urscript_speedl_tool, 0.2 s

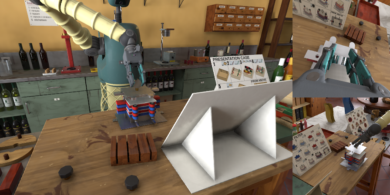R -41 197 711, 21 78 -60, -94 -1 -34, 39. Base. Camera 388, 0 36 93, 100 0 0

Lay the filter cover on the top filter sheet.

speedl(in_tool([-0.026, -0.039, 0.001, -0.02, 0.01, 0.01]), a=5)
rq_move(255)
set_base([0.000, 0.000, 0.00])
